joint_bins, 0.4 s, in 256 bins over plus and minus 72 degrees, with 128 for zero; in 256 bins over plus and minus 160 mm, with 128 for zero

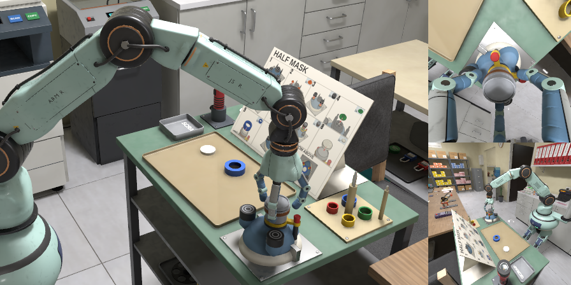R joints 32 35 77 5 60 46, 486 -308 121, 0 0 -100, 17 -99 0, 69, tips 0 -43 146, 37 21 146, -37 21 147. Torso joints 243. Base. Camera -190 -1086 896, 46 72 -52, 85 -52 3

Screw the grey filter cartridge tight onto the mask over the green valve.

128 128 128 128 128 128 106 128 132 128 125 126 128 132 127 128 128 128 128 128
